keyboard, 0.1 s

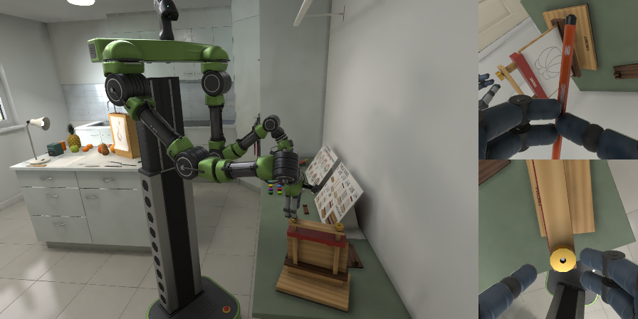R 180 468 824, 10 98 20, -45 22 -86, 38, tips 0 -28 145, 12 28 146, -12 27 147. L 220 425 1125, 11 69 -71, 68 47 56, 0, tips 0 7 128, 12 -7 130, -12 -7 130. Base. Camera 1618, -1 32 95, 100 3 0

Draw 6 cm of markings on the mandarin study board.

R> r2 x1
